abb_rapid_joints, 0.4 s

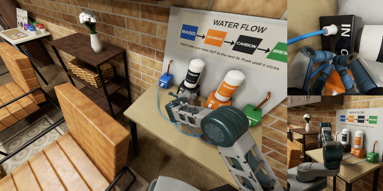R joints 45 -106 49 86 56 6 88, 668 187 57, 87 -13 -47, 22 -75 62, 12, tips 0 -20 156, 5 0 156, 0 10 158, -19 0 156. Torso joints 503. Base. Camera 13 201 656, 62 32 -72, 46 -89 0
MoveAbsJ [45.1,-105.6,49.4,86.4,55.9,6.0,87.7], vmax, fine, tool0;
g_MoveTo 11.5;
Set_thumb [0.0,-20.5,155.6];
Set_index [5.5,0.0,156.4];
Set_middle [0.0,10.0,157.6];
Set_ring [-19.3,0.0,156.0];
Set_torso [502.9];
Set_base [0.0,0.0,0.0];

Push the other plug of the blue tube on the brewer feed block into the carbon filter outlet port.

MoveAbsJ [45.0,-105.4,49.4,86.2,56.1,6.0,87.6], vmax, fine, tool0;
g_MoveTo 19.1;
Set_thumb [0.0,-25.6,156.1];
Set_index [10.7,0.0,157.0];
Set_middle [0.0,15.2,158.1];
Set_ring [-24.3,0.0,156.6];
Set_base [-0.1,0.0,0.0];
